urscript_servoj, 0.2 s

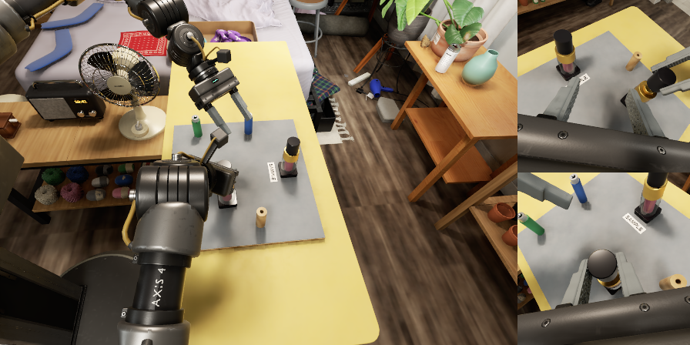R joints 79 8 -75 98 -61 -27 -75, 547 124 154, 35 62 -70, 87 -49 0, 32. L joints 103 60 -110 113 -27 1 -87, 589 239 185, 49 -61 -62, -78 -63 0, 62. Torso joints 681. Base. Camera 552 -253 666, 12 57 -81, 99 -14 4
servoj([1.3771, 0.1380, -1.3034, 1.7166, -1.0696, -0.4754, -1.3032]) # right
rq_move(180) # right
servoj([1.7981, 1.0473, -1.9240, 1.9756, -0.4772, 0.0101, -1.5236]) # left
rq_move(112) # left
set_torso([0.681])
set_base([0.000, 0.000, 0.0000])

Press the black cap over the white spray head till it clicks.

servoj([1.3421, 0.1421, -1.3212, 1.7102, -1.0320, -0.4983, -1.3415]) # right
rq_move(254) # right
set_base([0.000, 0.000, -0.0001])
